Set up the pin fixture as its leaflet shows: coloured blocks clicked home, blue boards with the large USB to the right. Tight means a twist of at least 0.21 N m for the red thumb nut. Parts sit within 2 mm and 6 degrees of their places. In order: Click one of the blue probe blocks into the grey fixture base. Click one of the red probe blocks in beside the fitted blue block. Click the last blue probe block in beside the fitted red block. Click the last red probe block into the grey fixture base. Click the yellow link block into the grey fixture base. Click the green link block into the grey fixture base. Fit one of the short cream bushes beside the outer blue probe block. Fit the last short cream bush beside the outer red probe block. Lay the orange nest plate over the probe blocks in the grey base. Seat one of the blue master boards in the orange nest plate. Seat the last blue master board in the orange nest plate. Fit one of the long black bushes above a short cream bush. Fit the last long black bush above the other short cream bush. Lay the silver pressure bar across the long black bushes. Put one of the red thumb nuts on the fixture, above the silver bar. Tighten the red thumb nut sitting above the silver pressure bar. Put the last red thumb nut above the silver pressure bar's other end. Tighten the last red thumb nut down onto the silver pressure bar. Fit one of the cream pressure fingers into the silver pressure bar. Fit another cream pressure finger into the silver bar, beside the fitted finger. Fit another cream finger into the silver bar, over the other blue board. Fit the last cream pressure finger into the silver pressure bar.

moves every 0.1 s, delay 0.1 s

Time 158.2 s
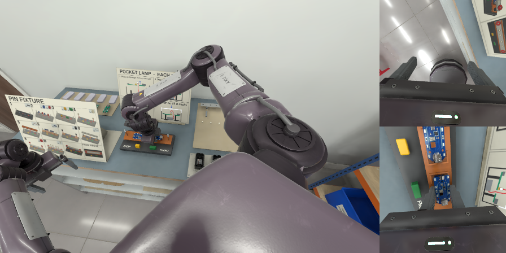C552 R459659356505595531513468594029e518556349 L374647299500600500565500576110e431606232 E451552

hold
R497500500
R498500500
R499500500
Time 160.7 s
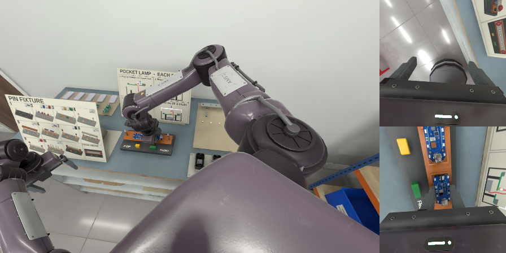C552 R460658356504595531513469594029e520556349 L374647299500600500565500576110e431606232 E451552

hold
R501500499
hold
R501501500
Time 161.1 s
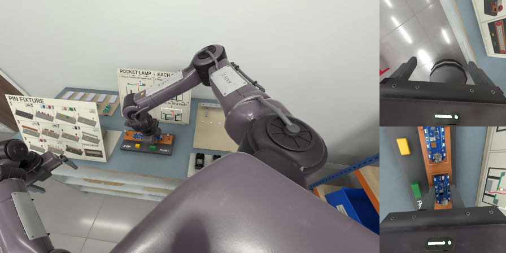C552 R460658356504595531513469594029e520556349 L374647299500600500565500576110e431606232 E451552

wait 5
R501501499
hold
R500501500
R499501500
R500501500
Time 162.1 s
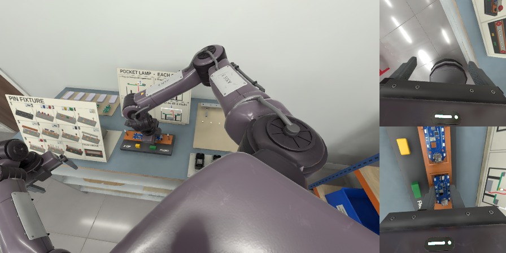C552 R460659356504595531512469594029e520556350 L374647299500600500565500576110e431606232 E451552

R501500501
hold
hold
R502501501
hold
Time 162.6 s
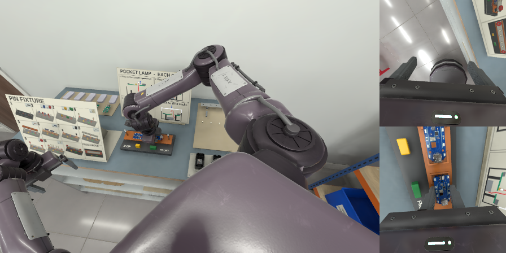C552 R460659356504595531513469594029e520556350 L374647299500600500565500576110e431606232 E451552

R503501500
hold
R503501499
R502502498
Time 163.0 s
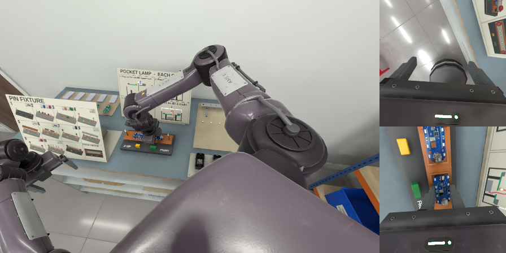C552 R460659356503595531513469594029e521556350 L374647299500600500565500576110e431606232 E451552

hold
hold
R501502497
R500502497
R500502498
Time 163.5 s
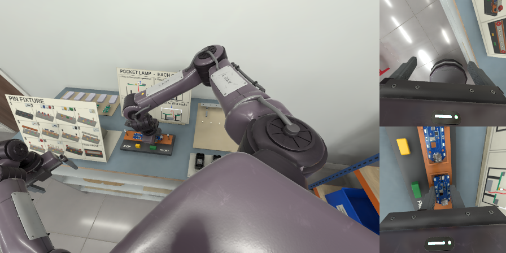C552 R460659356503595532513468594029e520556349 L374647299500600500565500576110e431606232 E451552

R499502498
hold
R498501499
hold
R498501500
R498500501
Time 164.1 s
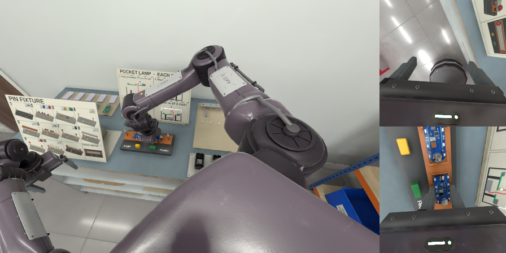C552 R459659356504595531512469594029e519557349 L374647299500600500565500576110e431606232 E451552

R499500501
hold
R501500501
R502500501
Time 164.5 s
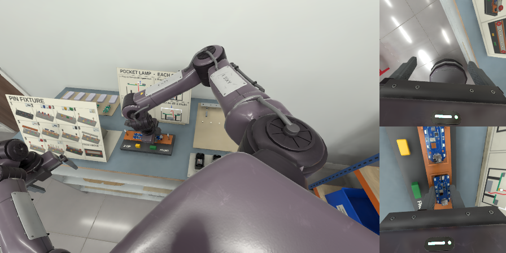C552 R459659357504595531512469594029e520556350 L374647299500600500565500576110e431606232 E451552

hold
R503500500
R504500500
R505501500
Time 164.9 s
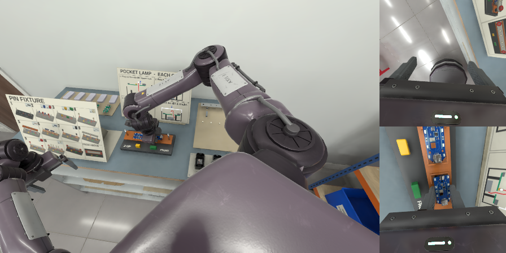C552 R460658357503595531513469594029e521556350 L374647299500600500565500576110e431606232 E451552

R504501498
R503502497
hold
R501503496
R500503495
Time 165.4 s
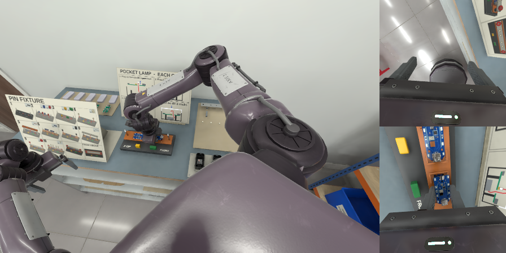C552 R460658356503595532513468594029e521556350 L374647299500600500565500576110e431606232 E451552

hold
R499503495
hold
R499502496
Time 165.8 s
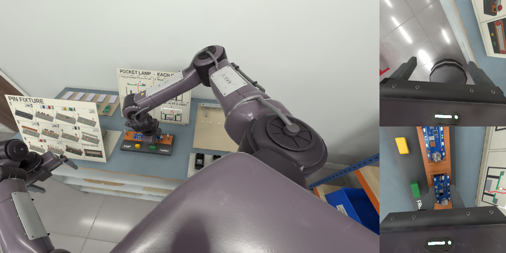C552 R460658356504595532513468594029e520557349 L374647299500600500565500576110e431606231 E451552

R500501498499499500500
R500501499
R500500500500499500500
R501500500
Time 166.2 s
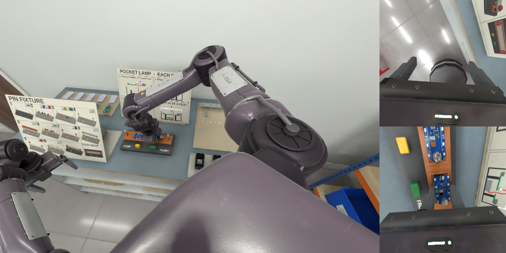C552 R460658356504595531512469594029e520557349 L374647299500600500565500576110e431606232 E451552

hold
R501500501
hold
hold
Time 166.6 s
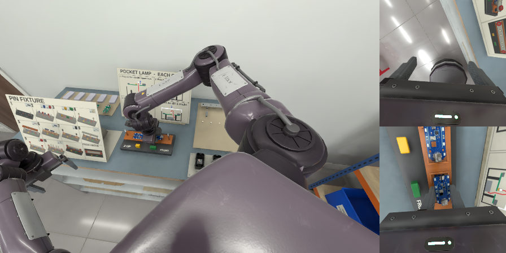C552 R460658357504595531511469594029e521556350 L374647299500600500565500576110e431606232 E451552

R500501500
R500501501
R500500502
R500500503
hold
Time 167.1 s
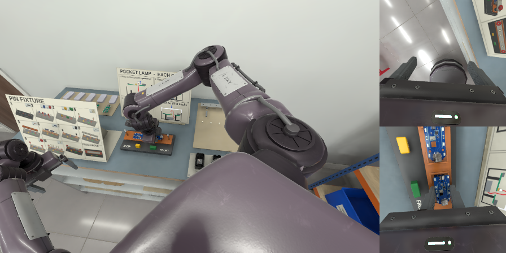C552 R460659357504595531511469594029e520557350 L374647299500600500565500576110e431606232 E451552

R500500503
R502500503
R502500502
hold
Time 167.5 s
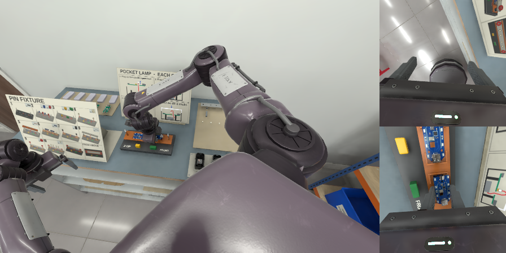C552 R460658358503595531511469594029e521556350 L374647299500600500565500576110e431606232 E451552

R502501500
R503501499501501500500
R503501499501502500500
R502502499500500500500
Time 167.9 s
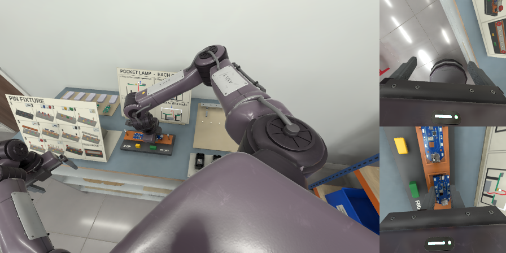C552 R460658357503595531512469594029e521556350 L374647299500600500565500576110e431606232 E451552

R503502498500497499500
R503502497500496498500
R503502497500499499500
R503502497500502500500
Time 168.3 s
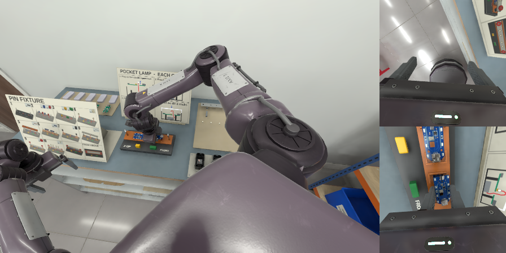C552 R460658357503595532510468594029e521556350 L374647299500600500565500576110e431606232 E451552

R503502497500503500500
R503503496
R502503496500498499500
R501502496499496498500
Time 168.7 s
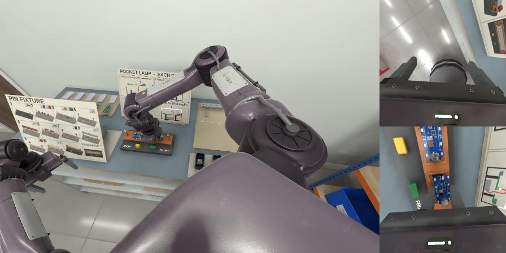C552 R460658357503595532513468594029e521557350 L374647299500600500565500576110e431606232 E451552

hold
R502502498
R501501498500500500500
R501501499
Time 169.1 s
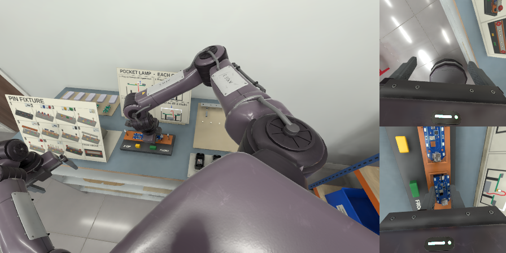C552 R460658357503595531510468594029e521557350 L374647299500600500565500576110e431606232 E451552

hold
R501501500500501500500
hold
R501501499500502501500
R501501499501504501500
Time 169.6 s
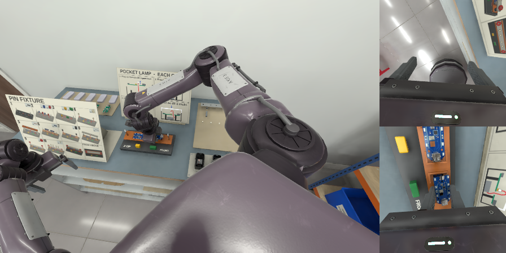C552 R460658357504595531511469594029e521557350 L374647299500600500565500576110e431606232 E451552

R501501500
R500501500500500500500
R500501499500497499500
R501501499
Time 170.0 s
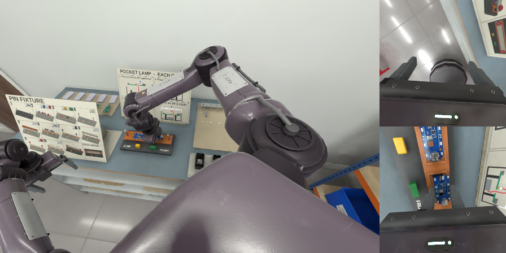C552 R460658357504595531512469594029e521557350 L374647299500600500565500576110e431606232 E451552

hold
R501501499500502501500
R502501498500503501500
hold
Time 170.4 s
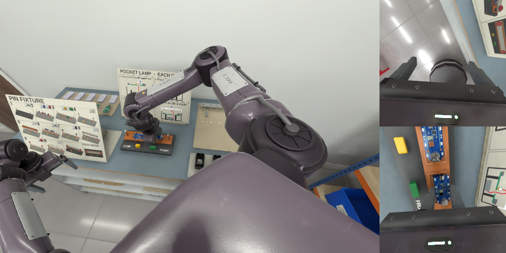C552 R460658357504595531513469594029e521557350 L374647299500600500565500576110e431606232 E451552

R501502498500498499500
R500502497500496499500
R500502497500498499500
R501502497500502500500
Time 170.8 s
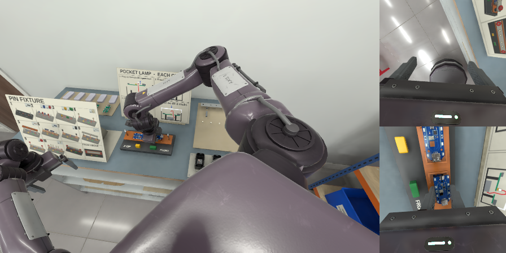C552 R460658357504595531511468594029e521557350 L374647299500600500565500576110e431606232 E451552

R500502497500504501500
R500502497500502501500
R499502497500498500500
R498501497500496499500
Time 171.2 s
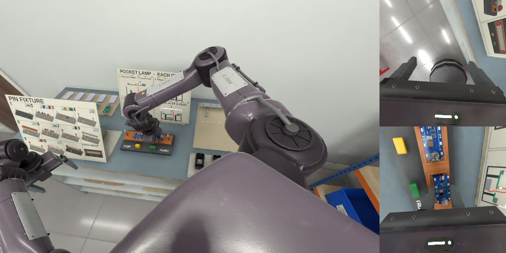C552 R460658357504595532513468594029e521557350 L374647299500600500565500576110e431606232 E451552

R499501498
R499501499500501501500
R500501499500504502500
R501500499
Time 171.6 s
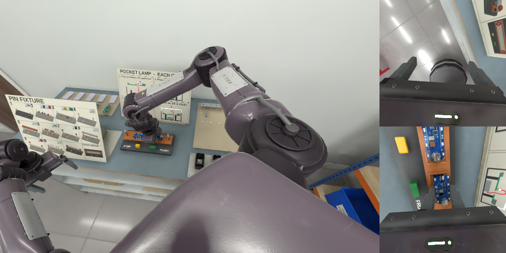C552 R460658357504595532512468594029e520557350 L374647299500600500565500576110e431606232 E451552

R501500500500500500500
R500501500500497499500
R501501499500497499500
R503500499500500500500
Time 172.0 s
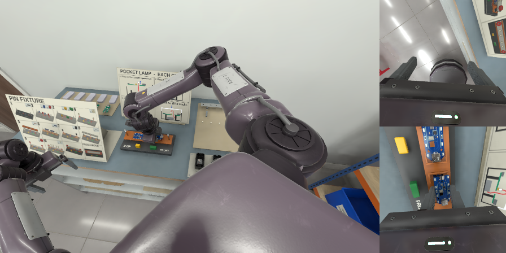C552 R460658357504595531511469594029e521557350 L374647299500600500565500576110e431606232 E451552

R503501499500503501500
R503501499501503501500
R502501498501500500500
R501502497500497498500
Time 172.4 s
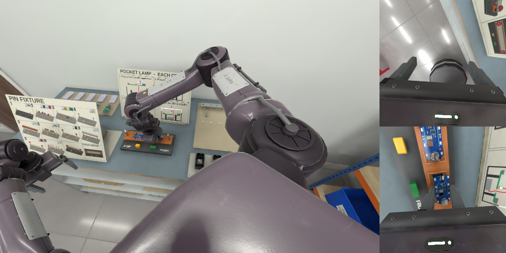C552 R461658357503595532514468594029e522557350 L374647299500600500565500576110e431606232 E451552

R501502497500496498500
R501502497500499499500
R501502497500502501500
R500502496500503501500
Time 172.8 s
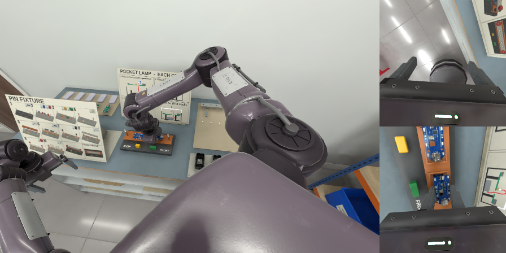C552 R460658357504595532512468594029e521557350 L374647299500600500565500576110e431606232 E451552

hold
R498502497499498499500
R497502497499496499500
R498501498
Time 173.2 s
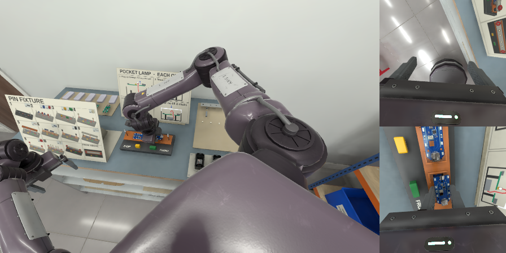C552 R460658357504595531512468594029e521558349 L374647299500600500565500576110e431606232 E451552

R499501499
hold
R500500500
hold
R500500500500499500500
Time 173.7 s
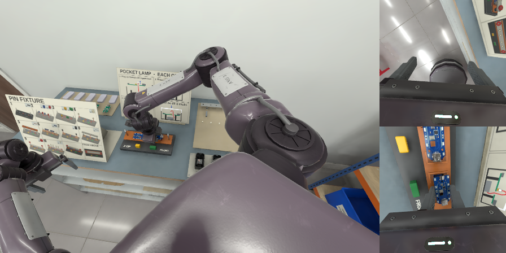C552 R460658357504595531510469594029e521557350 L374647299500600500565500576110e431606232 E451552

R500500500501500500500
R500500501501502501500
R500500501501504501500
R500500502
